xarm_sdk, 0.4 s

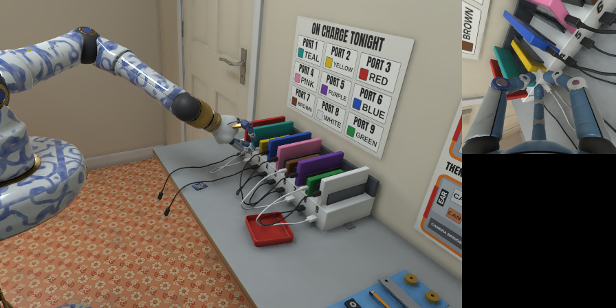R 704 28 892, 81 0 -58, -58 -3 -81, 17, tips 0 -15 146, 15 8 146, -16 9 147. Base. Camera 198 -784 1367, 42 77 -47, 89 -46 4
arm.set_servo_cartesian([703.8, 27.9, 892.4, -125.4, -1.3, -89.4])
arm.set_gripper_position(103)
arm.move_thumb(0.0, -14.5, 145.6)
arm.move_index(15.4, 7.9, 146.4)
arm.move_middle(-15.7, 8.6, 146.8)
base.move(0.0, 0.0, 0.0)

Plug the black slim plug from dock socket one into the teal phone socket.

arm.set_servo_cartesian([696.0, 28.0, 899.9, -125.5, -1.3, -89.4])
arm.set_gripper_position(116)
arm.move_thumb(0.0, -17.6, 146.6)
arm.move_index(16.1, 8.4, 146.4)
arm.move_middle(-16.2, 8.9, 146.8)
